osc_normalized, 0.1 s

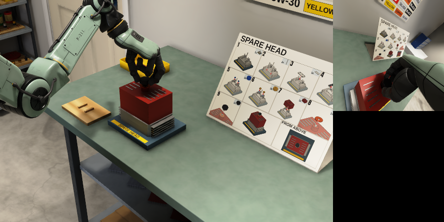R 720 -17 186, 1 1 -100, 45 -89 0, 26, tips 19 33 148, 31 77 150, 8 78 149, -14 52 68. Base. Camera -167 -759 785, 68 51 -53, 60 -80 0

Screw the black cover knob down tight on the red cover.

[0.000, 0.000, 0.000, 0.002, 0.001, 0.019, 0.78, -0.006, -0.050, 0.013, 0.003, 0.028, 0.006, 0.000, 0.025, 0.006, 0.000, 0.000, 0.000, 0.000, 0.000, 0.000]
